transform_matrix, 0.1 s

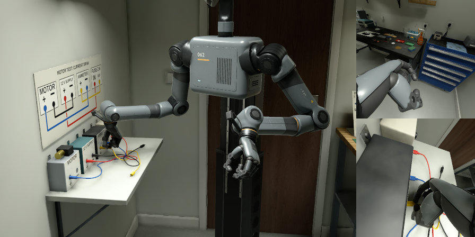R 276 -534 964, 43 -7 -90, -90 -9 -43, 0, tips 16 38 107, 25 53 109, 6 44 70, -13 41 62. L 471 306 1118, 56 -33 -75, -36 -92 14, 12, tips 17 -27 107, 26 -66 109, 6 -43 75, -13 -40 67. Base. Camera 1417 866 1611, -74 -61 -27, -63 78 -1
right matrix: 0.050 -0.900 0.432 0.276 -0.993 -0.091 -0.074 -0.534 0.105 -0.426 -0.899 0.964; gripper: 0.000; thumb: 0.016 0.038 0.107; index: 0.025 0.053 0.109; middle: 0.006 0.044 0.070; ring: -0.013 0.041 0.062
left matrix: 0.742 -0.361 0.565 0.471 -0.195 -0.922 -0.334 0.306 0.641 0.137 -0.755 1.118; gripper: 0.012; thumb: 0.017 -0.027 0.107; index: 0.026 -0.066 0.109; middle: 0.006 -0.043 0.075; ring: -0.013 -0.040 0.067
base: 0.000 0.000 0.000

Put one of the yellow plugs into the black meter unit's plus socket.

right matrix: 0.054 -0.897 0.438 0.284 -0.992 -0.098 -0.078 -0.543 0.113 -0.431 -0.896 0.964; thumb: 0.018 0.044 0.103; index: 0.023 0.043 0.104; middle: 0.006 0.044 0.069; ring: -0.013 0.041 0.061
left matrix: 0.744 -0.361 0.563 0.474 -0.198 -0.923 -0.331 0.302 0.638 0.135 -0.758 1.118; ring: -0.013 -0.040 0.066
